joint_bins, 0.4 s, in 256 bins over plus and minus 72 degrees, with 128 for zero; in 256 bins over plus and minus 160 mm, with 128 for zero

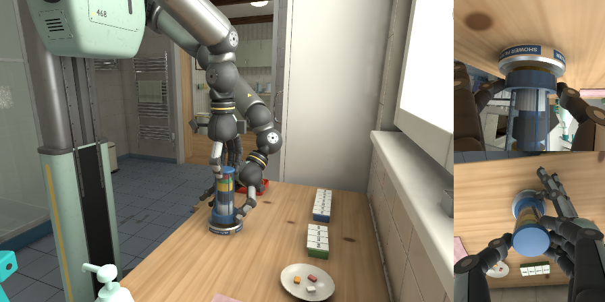R joints 89 17 -121 88 -58 -1 72, 517 -91 158, 1 1 -100, 0 100 1, 44, tips 0 -29 143, 23 22 145, 0 33 146, -23 23 145. L joints 61 -6 -132 26 -15 55 -48, 520 -82 44, -32 -63 -71, 89 -45 0, 65, tips 0 44 145, 23 -87 141, 0 -38 146, -23 -82 144. Torso joints 902. Base. Camera 773 -702 385, -36 90 -25, 93 38 0

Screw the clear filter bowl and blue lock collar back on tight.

128 128 128 128 128 128 128 60 128 128 128 128 128 128 128 128 128 128 128 128 125 124 124 118 130 135 129 133 128 143 130 128 129 129 128 105 133 128 128 128 128 128 128 128
